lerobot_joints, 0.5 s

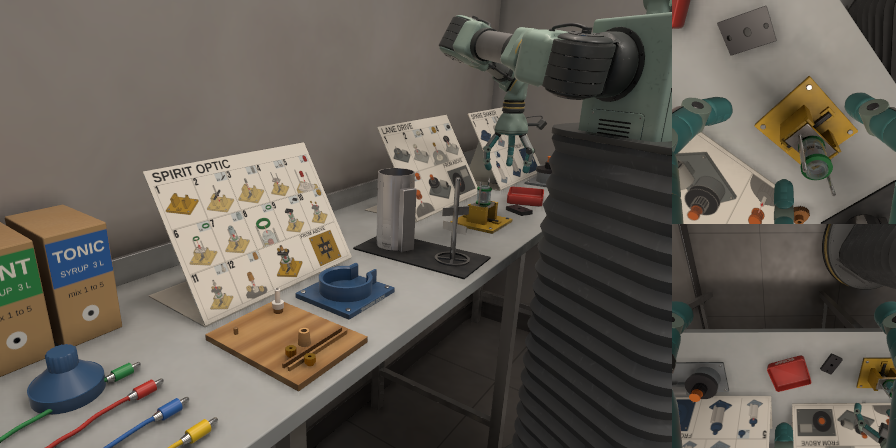R joints -18 128 21 111 -83 91 93, 394 -383 371, 0 0 -100, 0 100 0, 142, tips 0 -82 147, 71 41 147, -71 41 147. L joints 101 4 -115 83 -99 80 -112, 506 -28 162, 0 0 -100, -96 -29 0, 95, tips 0 60 147, 45 -26 147, -47 -27 147. Torso joints 479. Base. Camera -671 910 458, 90 -31 -32, -33 -94 -1
{"right_j1.pos": -18.0, "right_j2.pos": 128.0, "right_j3.pos": 20.9, "right_j4.pos": 111.2, "right_j5.pos": -83.5, "right_j6.pos": 91.2, "right_j7.pos": 93.2, "right_grip.pos": 100, "right_thumb_x.pos": 0.0, "right_thumb_y.pos": -81.8, "right_thumb_z.pos": 146.7, "right_index_x.pos": 70.7, "right_index_y.pos": 40.8, "right_index_z.pos": 146.7, "right_middle_x.pos": -70.7, "right_middle_y.pos": 40.8, "right_middle_z.pos": 146.7, "left_j1.pos": 100.6, "left_j2.pos": 4.0, "left_j3.pos": -115.0, "left_j4.pos": 83.4, "left_j5.pos": -98.5, "left_j6.pos": 80.2, "left_j7.pos": -112.0, "left_grip.pos": 67, "left_thumb_x.pos": 0.0, "left_thumb_y.pos": 59.7, "left_thumb_z.pos": 146.9, "left_index_x.pos": 45.5, "left_index_y.pos": -26.1, "left_index_z.pos": 146.8, "left_middle_x.pos": -47.2, "left_middle_y.pos": -27.3, "left_middle_z.pos": 146.9, "t1.pos": 478.7, "forward.pos": 0.0, "left.pos": 0.0, "turn_left.pos": 0.0}

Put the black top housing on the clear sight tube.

{"right_j1.pos": -17.9, "right_j2.pos": 128.2, "right_j3.pos": 21.1, "right_j4.pos": 111.3, "right_j5.pos": -83.4, "right_j6.pos": 91.2, "right_j7.pos": 93.4, "right_grip.pos": 100, "right_thumb_x.pos": 0.0, "right_thumb_y.pos": -81.8, "right_thumb_z.pos": 146.7, "right_index_x.pos": 70.7, "right_index_y.pos": 40.8, "right_index_z.pos": 146.8, "right_middle_x.pos": -70.7, "right_middle_y.pos": 40.8, "right_middle_z.pos": 146.8, "left_j1.pos": 89.0, "left_j2.pos": -11.5, "left_j3.pos": -117.6, "left_j4.pos": 58.3, "left_j5.pos": -98.0, "left_j6.pos": 78.2, "left_j7.pos": -131.0, "left_grip.pos": 50, "left_thumb_x.pos": 0.0, "left_thumb_y.pos": 45.5, "left_thumb_z.pos": 146.9, "left_index_x.pos": 36.7, "left_index_y.pos": -21.0, "left_index_z.pos": 146.9, "left_middle_x.pos": -37.1, "left_middle_y.pos": -21.3, "left_middle_z.pos": 147.0, "t1.pos": 478.7, "forward.pos": 0.0, "left.pos": 0.0, "turn_left.pos": 0.0}
